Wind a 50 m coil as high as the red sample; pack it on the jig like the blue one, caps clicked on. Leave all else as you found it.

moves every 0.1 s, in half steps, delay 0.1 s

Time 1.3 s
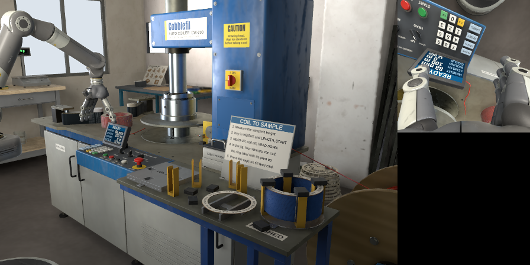C513 R375587699500600500410500544152t500408676i530590678m500590678r470590678e317475631

hold
Rt500509504i500495502m500495502r500495502
Rt500540512i500476509m500476509r500476509
Rt500581510i500449512m500449512r500449512
Rt500611490i500436509m500436509r500436509
Rt500602474i500444502m500444502r500444502
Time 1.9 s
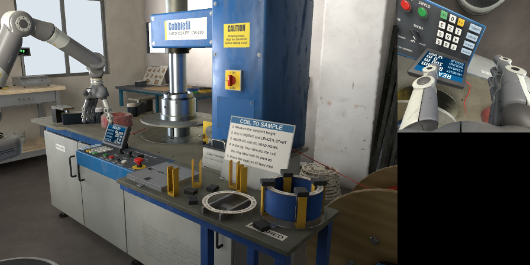C513 R375587699500600500410500544103t500441687i530567687m500567687r470567687e317475631

hold
Ri500489499m500494500r500489499
Rt500518489i500498499m500485498r500498499
Rt500512491i500495490m500473488r500495490
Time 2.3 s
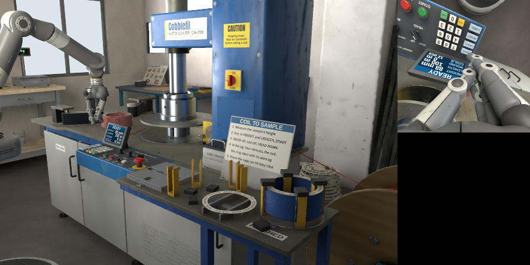C513 R375587699500600500410500544000t500520676i530514689m500535692r470514689e317475631

Rt500493499i500493470m500470468r500493470
Rt500483499i500501451m500479448r500501451
Rt500480500i500508459m500482451r500508459
Rt500478505i500510475m500478461r500510475
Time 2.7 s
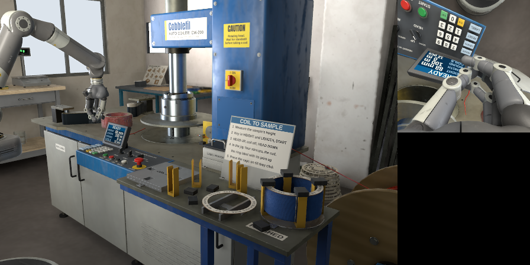C513 R375587699500600500410500544000t500522670i530504658m500537676r470504658e317475631

Rt500494499i500505491m500494484r500505491
Rt500493500i500503496m500501496r500503496
Rt500496500m500500495
R498500496504504498500t500496501
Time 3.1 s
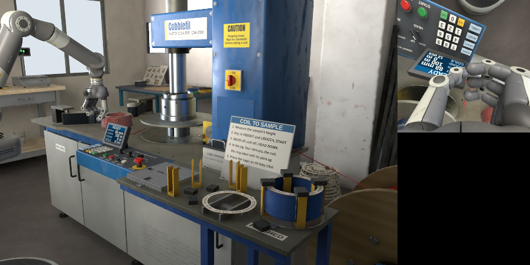C513 R375587699500600500410500544000t500503673i530513633m500517638r470513633e317475631

R491502493510512495500t500498501
R487524489515522490500t500499501m500499498
R487554487520530484500t500500501
R489578491522532484500m500499499
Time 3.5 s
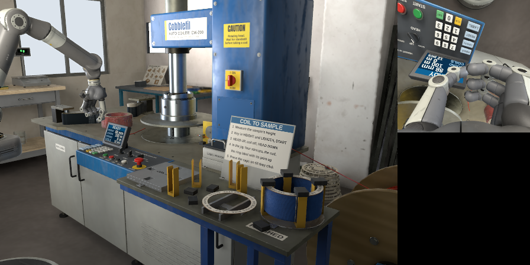C513 R373589698504600506415500552000t500499675i530514633m500516633r470514633e314473627

R493590495521528486500t500501501
R498582498515518490500t500501501m500499500
R498558500
R498532500502502498500
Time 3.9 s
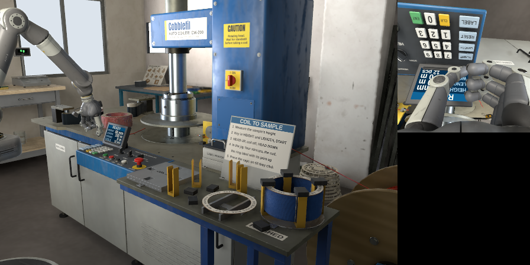C513 R372607697517597518427500569000t500499676i530514633m500515633r470514633e314473629

hold
hold
hold
R502502498
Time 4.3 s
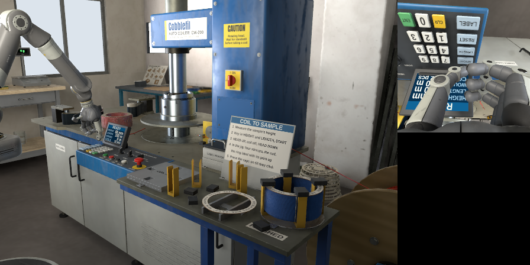C513 R372611697518597519428500569000t500500676i530514633m500515633r470514633e315474631

R500510498
R500520500
R500528500
R500530500
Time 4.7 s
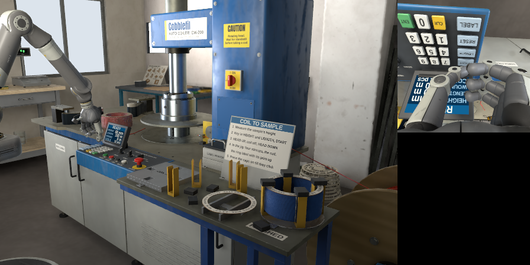C513 R372613697518597519428500569000t500500676i530514633m500515633r470514633e316475632

R500506500
R504478498
R518476482
R537486466
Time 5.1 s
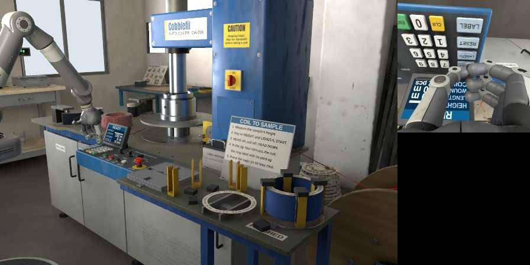C513 R372614696518597519428500569000t500500676i530514633m500515633r470514633e317475632

R544496457
R544498457
R544502457
R542510461
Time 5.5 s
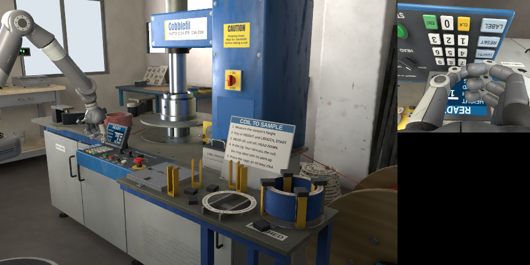C513 R381612688518597519428500569000t500500676i530514633m500515633r470514633e320475627

R526522475
R507528491
R498504500
R496478496
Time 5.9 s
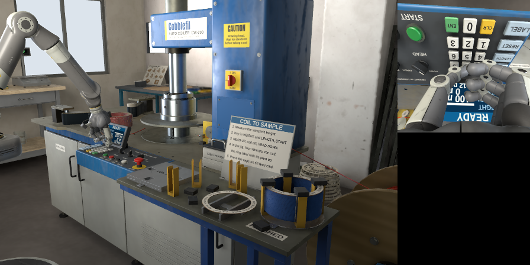C513 R387616682518597519428500569000t500500676i530514633m500515633r470514633e325476626

R480478480
R464486464
R455494454
R455498452
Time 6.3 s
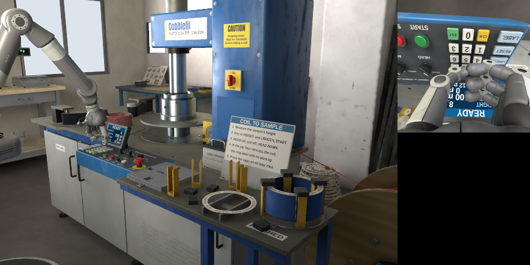C513 R383613678518597519428500569000t500500676i530514633m500515633r470514633e319473622

R455504452
R459510456
R475522474
R493528493
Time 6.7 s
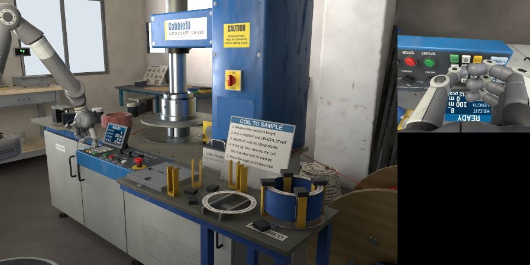C513 R373613668518596519428500569000t500500676i530514633m500515633r470514633e312470616

R500506500
R504478498
R520480480
R535494466
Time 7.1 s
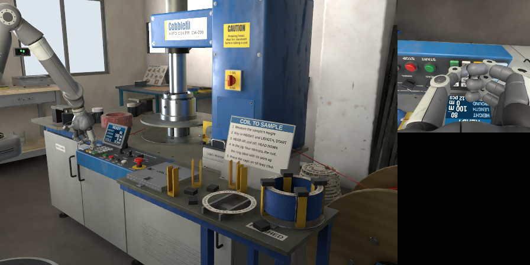C513 R372614666518597519428500569000t500501676i530514633m500515633r470514633e313470616

R528516475
R509526493
R500506502
R496478504
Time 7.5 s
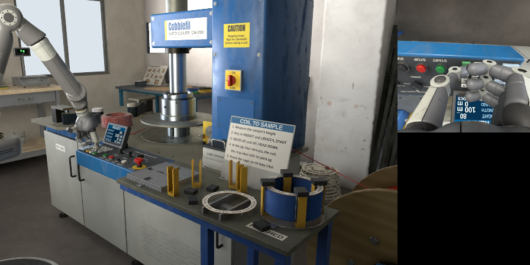C513 R377616662518597519428500569000t500500676i530514633m500515633r470514633e317471614

R489476527
R482488554
R479496569
R477496569
